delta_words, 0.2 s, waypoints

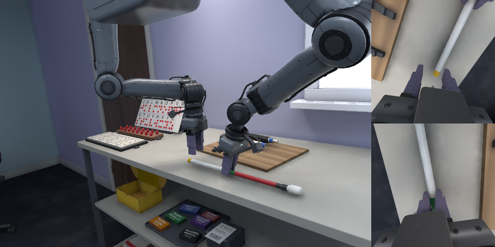R 110 338 797, -20 96 20, 70 0 71, 14. L 14 296 916, -2 100 1, -56 0 -83, 42. Base. Camera 358, -2 21 98, 100 8 0

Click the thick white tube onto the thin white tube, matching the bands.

R right 46 near 45 tipaway 0 close 14 L right 49 up 7 away 31 ccw 36 B500500501
